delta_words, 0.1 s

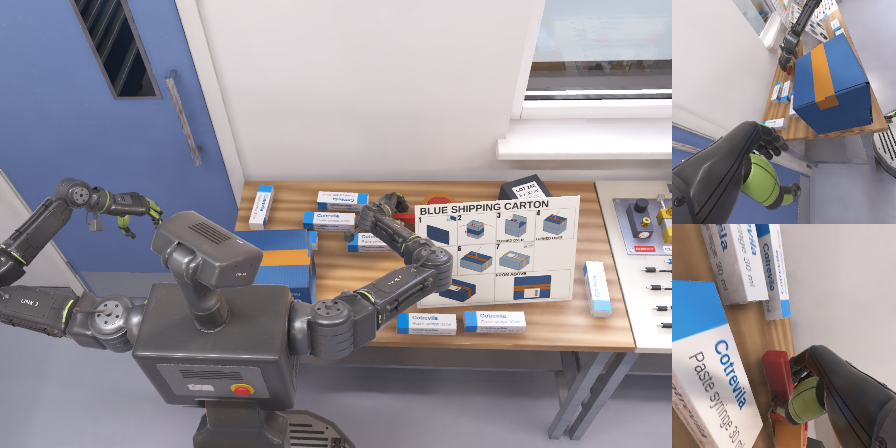R 88 1471 1164, 61 78 13, -22 1 98, 17, tips 16 30 124, 21 63 126, 3 61 125, -13 61 121, -28 57 110. L -590 1258 993, 0 100 0, -89 0 -45, 50, tips 15 -14 124, 21 -79 125, 4 -79 125, -12 -80 122, -28 -81 109. Base. Camera 2331, -5 79 62, 100 7 0

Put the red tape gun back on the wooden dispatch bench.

R down 5 tipaway 0 close 15t501519494i499489496m501494498r501498499l500500500 L right 0 close 1t500500500i500499500m500500500r500500500 B500500500
